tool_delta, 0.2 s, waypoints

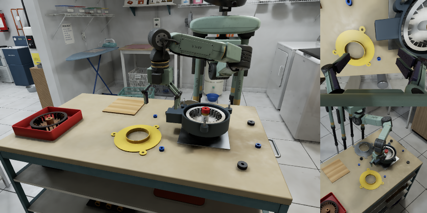R -4 309 681, 0 100 1, 94 0 -34, 115. Base. Camera 456, -1 42 91, 100 3 0

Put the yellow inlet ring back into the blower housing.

R484464513500499484504
